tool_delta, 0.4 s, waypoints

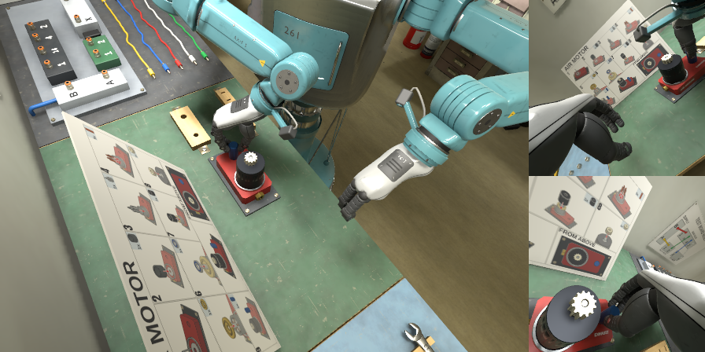R -28 546 428, -1 100 0, -99 -1 10, 13, tips 15 31 124, 22 59 125, 4 59 125. L 204 481 262, 0 100 0, 82 0 57, 29, tips 15 -25 124, 24 -69 126, 7 -69 125. Base. Camera 621, 6 84 54, 100 -8 0

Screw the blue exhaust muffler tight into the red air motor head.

R500500500500499542487t503523492i498484494m500492497 L500500500500500500499t500500500i500500500m500500500 B500500500
